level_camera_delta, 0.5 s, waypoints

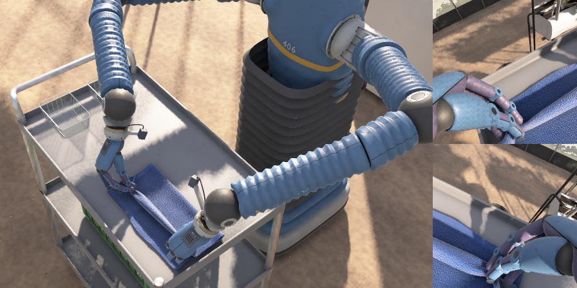R -196 1206 960, 42 90 -14, -76 27 -59, 0, tips 15 33 144, 23 42 142, 6 49 143, -10 41 137. L -42 1205 780, -5 90 44, 75 -26 61, 2, tips 15 -31 144, 24 -46 143, 6 -49 142, -10 -42 138. Camera 2099, 3 73 68, 100 -4 0

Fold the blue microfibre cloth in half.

R496500497500500500527t500485501i501520501m500515499r500523501 L496500496500500500526t500513501i500482500m500484500r499477500
